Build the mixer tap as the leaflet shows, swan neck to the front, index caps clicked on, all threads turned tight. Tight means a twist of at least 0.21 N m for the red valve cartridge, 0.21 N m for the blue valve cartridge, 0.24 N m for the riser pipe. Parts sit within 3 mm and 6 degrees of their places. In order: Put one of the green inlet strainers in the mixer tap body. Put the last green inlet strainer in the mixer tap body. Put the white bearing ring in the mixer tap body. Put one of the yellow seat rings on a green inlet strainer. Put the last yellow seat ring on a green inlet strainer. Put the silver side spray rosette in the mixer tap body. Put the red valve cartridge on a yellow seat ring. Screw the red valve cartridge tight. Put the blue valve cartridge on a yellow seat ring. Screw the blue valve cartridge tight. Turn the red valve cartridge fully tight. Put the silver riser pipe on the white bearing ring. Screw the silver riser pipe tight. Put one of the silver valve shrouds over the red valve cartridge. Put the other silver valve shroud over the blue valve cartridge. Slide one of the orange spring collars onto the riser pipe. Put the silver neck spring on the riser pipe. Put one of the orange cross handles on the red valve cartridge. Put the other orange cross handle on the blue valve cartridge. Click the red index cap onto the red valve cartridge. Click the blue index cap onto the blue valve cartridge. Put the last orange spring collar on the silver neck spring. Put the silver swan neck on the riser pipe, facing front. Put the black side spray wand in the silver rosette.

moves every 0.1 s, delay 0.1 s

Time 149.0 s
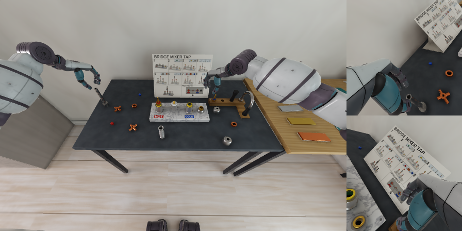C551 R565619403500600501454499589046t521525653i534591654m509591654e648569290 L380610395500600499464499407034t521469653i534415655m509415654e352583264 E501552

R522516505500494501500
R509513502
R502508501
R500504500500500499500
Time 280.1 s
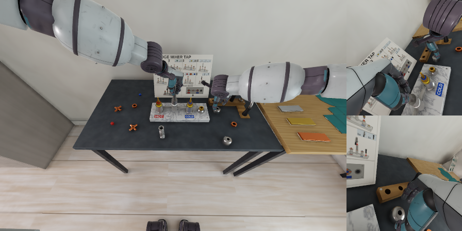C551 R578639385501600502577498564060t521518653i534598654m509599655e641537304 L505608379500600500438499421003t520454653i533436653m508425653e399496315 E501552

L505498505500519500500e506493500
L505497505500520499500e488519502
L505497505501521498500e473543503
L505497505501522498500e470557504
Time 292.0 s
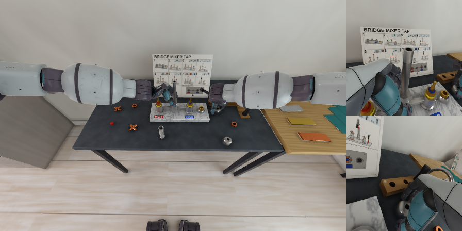C551 R577650384501600501577499564056t521520653i534596654m509597655e639543306 L504627380557582500500500400053t520479653i534406655m509405654e376540308 E501552

Rt500503500i500495500m500495500 Li500501500
Rt500503500i500495500m500495500
Rt500503500i500495500m500495500
Rt500504500i500495500m500495500
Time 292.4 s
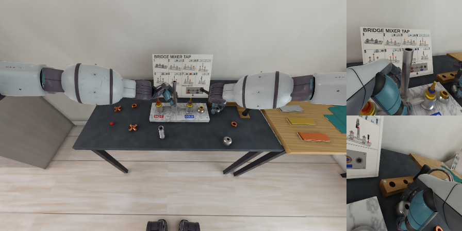C551 R577650384501600502577499564044t521525653i534590654m509590655e639543306 L504627380557582500500500400049t521477653i534408655m509408654e376540308 E501552

Rt500499500i499500500m500499500
Rt500505499i500499500m500498499
Rt501511498i499497499m500496498
Rt501515498i500494499m499494498
Rt501513498
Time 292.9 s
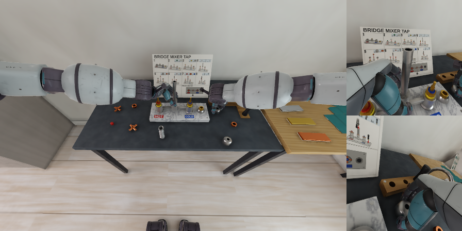C551 R577650384501600501577499564040t522527653i533588655m509588654e639543306 L504627380557582500500500400049t521477653i534408655m509408654e376540308 E501552

Rt501514498i499492499m500492498
Rm500492498
L497497500
L494492500
L489485500
L484478500e489479490
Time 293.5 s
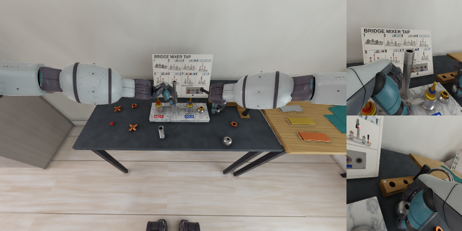C551 R577650384501600502577499564039t522528653i533587655m509587654e639543305 L503626380557582500500500400049t521477653i534408655m509408654e375539307 E501552

L479469500e484471485
L475464501e484465483
R500501500 L469472504500503504500e488461484
L464483508500506509500t500499500i500501500m500501500e493461487
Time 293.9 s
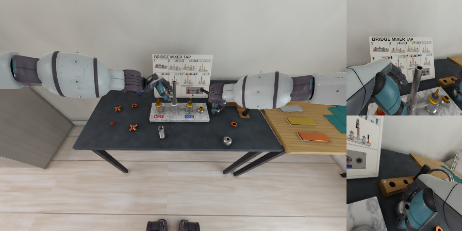C551 R577650385501600501577499564039t522528653i533587655m509587654e639543306 L495614380557582501500501400049t522477653i534408655m509408654e369529301 E501552

L460496512501507513500t500498500i500502500e494474489
L455510512501507514500t500494499i500503499m500503499e488495487
L454512513502508514500t499500500i500501500m500501500e487506487
L453515512502508514500t500501500i500499500m500499500e486511487
